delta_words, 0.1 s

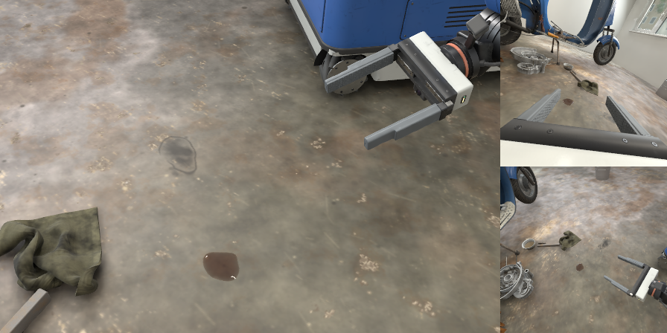R 158 470 641, -90 28 -34, -40 -22 89, 112. Camera 709, 0 67 74, 100 0 0

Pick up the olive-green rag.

R left 52 down 10 near 7 ccw 1 tipright 3 close 3
